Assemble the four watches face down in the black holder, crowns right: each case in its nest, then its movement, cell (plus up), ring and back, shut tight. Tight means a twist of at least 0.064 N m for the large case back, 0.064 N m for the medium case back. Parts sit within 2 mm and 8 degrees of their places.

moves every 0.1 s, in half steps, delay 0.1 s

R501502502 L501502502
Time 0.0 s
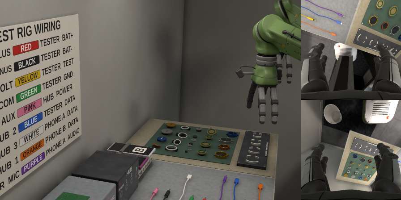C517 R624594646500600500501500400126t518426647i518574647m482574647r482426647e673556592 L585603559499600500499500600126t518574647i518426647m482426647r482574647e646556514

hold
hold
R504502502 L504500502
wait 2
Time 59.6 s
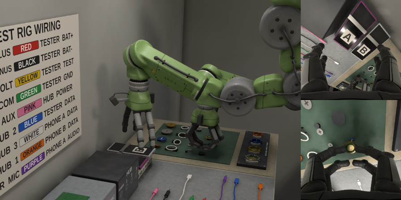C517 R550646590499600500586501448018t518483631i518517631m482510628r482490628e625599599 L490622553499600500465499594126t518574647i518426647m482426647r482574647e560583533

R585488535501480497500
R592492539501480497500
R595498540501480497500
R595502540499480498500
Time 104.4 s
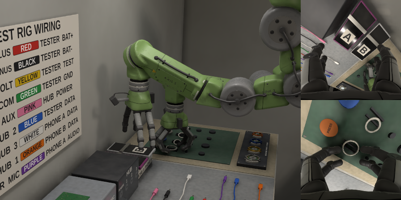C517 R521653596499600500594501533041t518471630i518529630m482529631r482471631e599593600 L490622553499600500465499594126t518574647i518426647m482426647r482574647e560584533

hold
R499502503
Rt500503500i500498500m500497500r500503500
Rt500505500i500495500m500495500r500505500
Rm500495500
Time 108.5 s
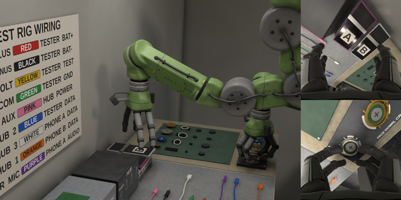C517 R589649572500600500594500533032t518475631i518524631m482519630r482480630e656603606 L490622553499600500465499594126t518574647i518426647m482426647r482574647e560584533

Rt500504499i500493498m500497499r500504499
Rt500503499i500495498r500503499
Rt500501499i500498499m500501500r500499500
R501504502t500499500i500501500m500503501r500497501
Ri500502500m500504501r500496501
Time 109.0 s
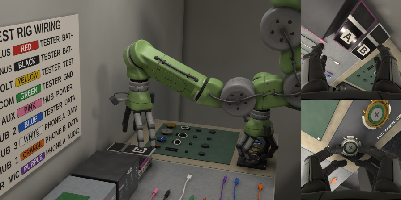C517 R589649572500600500594500533032t518475631i518524631m482517629r482482629e656603606 L490622553499600500465499594126t518574647i518426647m482426647r482574647e560584533

R499502503t500497500i500503500m500504501r500496501
R499496503t500496500i500505500m500506500r500494500
R499492503m500507501r500493501
Rt500499500i500502500
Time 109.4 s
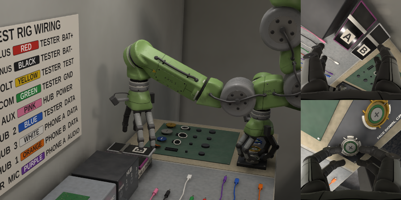C517 R589648572500600500594500533039t518472631i518527631m482523630r482476630e656603606 L490622553499600500465499594126t518574647i518426647m482426647r482574647e560584533

R499500503
Rm500502500
Rr500499500
R499502506t500502500i500498500m500499500r500501500
R490494514500504500500
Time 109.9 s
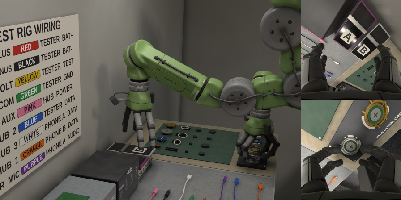C517 R589648572500600500594500533041t518471631i518528631m482528631r482472631e656603605 L490622553499600500465499594126t518574647i518426647m482426647r482574647e560584533

R477486524501510502500
R459486540500516504500
R445490555500522504500
R430492569501528506500
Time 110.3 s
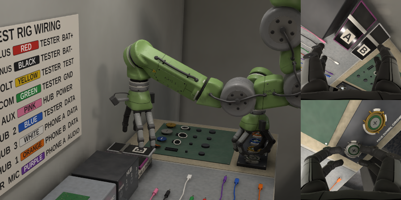C517 R582645578498600500597502525037t518473631i518527631m482526631r482473631e653602603 L490622553499600500465499594126t518574647i518426647m482426647r482574647e560584533

R422494576501530506500
R418498581500532507500e447494490
R418500584500532507500e443496495
R418502584501532509500
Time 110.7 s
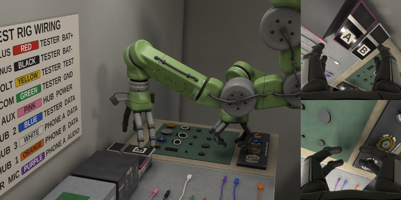C517 R566644593494600501600506502037t518473631i518527631m482526631r482473631e642602601 L490622553499600500465499594126t518574647i518426647m482426647r482574647e560583533

R418506584501530509500
R417506582501530509500
R418510581500532507500
R420512580498532508500
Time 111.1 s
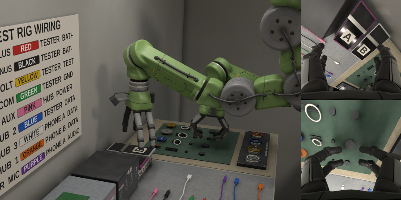C517 R551644608490600502598510483037t518473631i518527631m482526631r482473631e631602602 L490622553499600500465499594126t518574647i518426647m482426647r482574647e560583533

R425516577499530510500
R437520565499528510500
R451522549498524508500
R470522531499518506500
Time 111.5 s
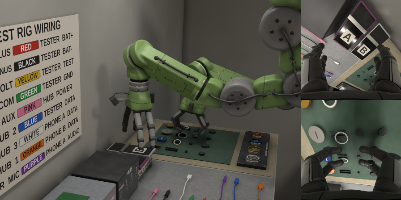C517 R535647624486599503591514462037t518473631i518526631m482526631r482473631e618602607 L490622554499600500465499594126t518574647i518426647m482426647r482574647e560583533

R485520514500510504500
R494512506
hold
hold
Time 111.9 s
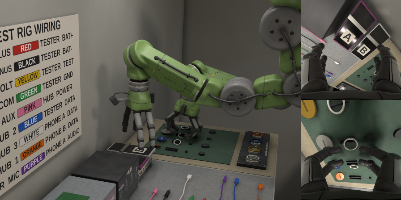C517 R531650628483599504587517454037t518473631i518526631m482526631r482473631e615602609 L490622553499600500465499594126t518574647i518426647m482426647r482574647e560583533

hold
R499512503499502498500
R500520504498502497500
R500518507
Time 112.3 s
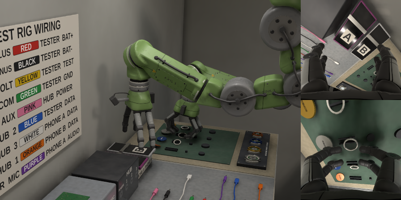C517 R531651628484599504587516454037t518473631i518526631m482526631r482473631e615602609 L490622553499600500465499594126t518574647i518426647m482426647r482574647e560583533

R499514506
hold
hold
hold
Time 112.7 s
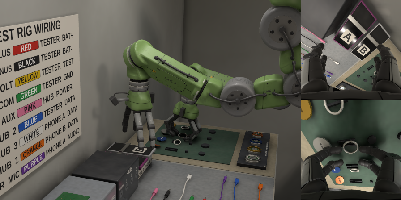C517 R531653628485599503587515453037t518473631i518526631m482526631r482473631e614602609 L490622553499600500465499594126t518574647i518426647m482426647r482574647e560583533

Rt500504500i500494500m500495500r500505500
hold
Rt500504500m500495500r500505500
Rt500503500i500497500m500496500r500504500
Rt500499499i500497498m500498499r500502499
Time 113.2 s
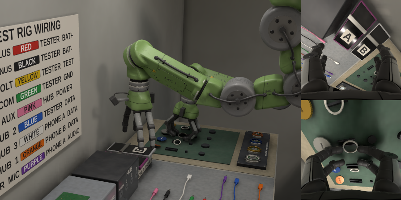C517 R531653628485599504587515453029t518476631i518522631m482522631r482478631e614602609 L490622553499600500465499594126t518574647i518426647m482426647r482574647e560583533

Rt500501498i500494497m500496498r500504498
R501502502
R501492502t500504498i500493498m500495498r500505498
R499490503t500504499i500495499m500498500r500502500
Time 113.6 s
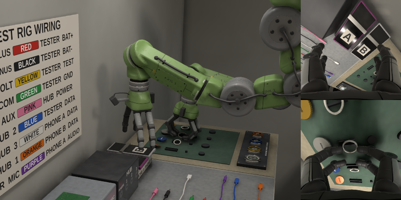C517 R531653628485599504587515453029t518475630i518521630m482518629r482482629e614602609 L490622554499600500465499594126t518574647i518426647m482426647r482574647e560583533

R499496503i500496499m500500501
Rt500503499r500499501
hold
hold
R510490496498500501500
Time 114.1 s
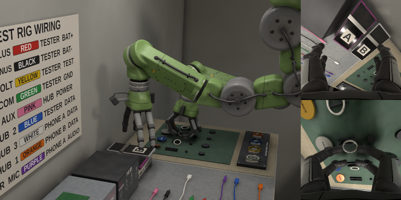C517 R531651628485599503587515453029t518476631i518521631m482517630r482483629e614602609 L490622553499600500465499594126t518574647i518426647m482426647r482574647e560583533

R520478490496500500500
R538476479494500499500
R557480470492500498500
R572484458492500498500
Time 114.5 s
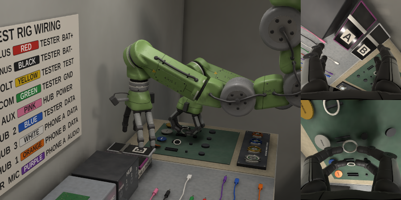C517 R537647625484599501587514453029t518476631i518521631m482517630r482483630e621603607 L490622553499600500465499594126t518574647i518426647m482426647r482574647e560583533

R581486452489500497500t500503499i500495498m500499500r500501500
R586490449489500497500t500504499i500494498m500499499r500501499
R588494448489500497500t500506498i500492497m500496499r500504499
R588498448489498497500i500491497
